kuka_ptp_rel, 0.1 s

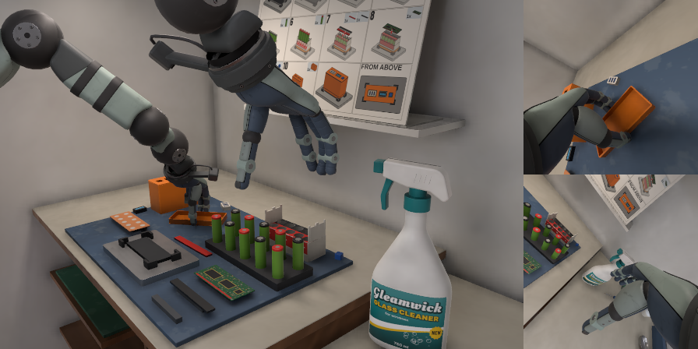R joints 164 -15 -44 113 -45 -20 -2, 474 -307 247, 0 0 -100, 100 0 0, 81, tips 13 -10 103, 18 89 104, 3 90 105, -11 90 102. L joints 125 -11 17 84 42 -15 41, 602 158 22, 0 0 -100, -72 -69 0, 47, tips 13 -9 105, 20 -69 105, 6 -69 105, -8 -34 53. Torso joints 711. Base. Camera 192 -672 378, 55 79 -28, 81 -58 -2

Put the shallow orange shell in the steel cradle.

L: PTP_REL {A1 0.60, A2 0.05, A3 0.12, A4 0.15, A5 0.07, A6 -0.39, A7 -0.18}
L: GRIP(32.1)
L: SET_thumb({thumb_x 0.1, thumb_y -1.3, thumb_z -1.0})
L: SET_index({index_x 0.2, index_y 2.0, index_z -1.2})
L: SET_middle({middle_x -0.8, middle_y 2.5, middle_z -1.2})
L: SET_ring({ring_x 0.0, ring_y -0.1, ring_z -1.3})
